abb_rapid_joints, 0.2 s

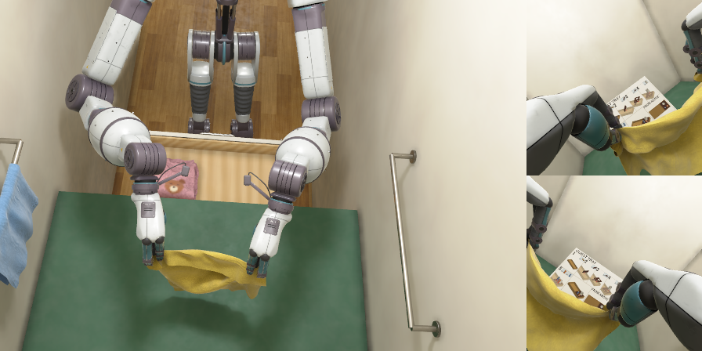R joints 48 29 -29 100 15 -68 32, 842 -202 1140, 42 0 -91, 91 1 42, 0, tips 16 45 153, 30 58 153, 6 66 156. L joints 52 13 -25 89 19 -64 13, 882 52 1140, 39 -12 -91, -88 25 -41, 0, tips 22 -47 153, 32 -64 156, 5 -60 154. Torso joints 569. Base. Camera 1246 -87 2385, -45 13 -88, 6 99 11
T_ROB_R: MoveAbsJ [48.4,29.1,-28.6,99.9,15.0,-68.1,31.9], vmax, fine, tool0;
T_ROB_R: g_MoveTo 0.0;
T_ROB_R: Set_thumb [16.1,45.4,153.5];
T_ROB_R: Set_index [29.9,58.4,153.4];
T_ROB_R: Set_middle [5.7,65.7,155.6];
T_ROB_L: MoveAbsJ [51.8,12.7,-25.3,88.8,19.4,-64.2,12.6], vmax, fine, tool0;
T_ROB_L: g_MoveTo 0.0;
T_ROB_L: Set_thumb [22.3,-47.5,153.3];
T_ROB_L: Set_index [31.6,-64.3,155.5];
T_ROB_L: Set_middle [5.0,-59.8,153.7];
Set_torso [569.2];
Set_base [0.0,0.0,0.0];

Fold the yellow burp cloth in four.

T_ROB_R: MoveAbsJ [50.4,28.9,-28.6,97.6,17.3,-66.7,30.1], vmax, fine, tool0;
T_ROB_R: Set_thumb [24.2,75.2,142.1];
T_ROB_R: Set_index [28.1,44.3,147.0];
T_ROB_R: Set_middle [6.6,54.5,149.9];
T_ROB_L: MoveAbsJ [52.8,12.0,-25.2,88.2,17.6,-64.5,13.7], vmax, fine, tool0;
T_ROB_L: g_MoveTo 0.5;
T_ROB_L: Set_thumb [24.0,-74.0,143.0];
T_ROB_L: Set_index [28.7,-43.8,146.1];
T_ROB_L: Set_middle [6.3,-52.7,149.9];
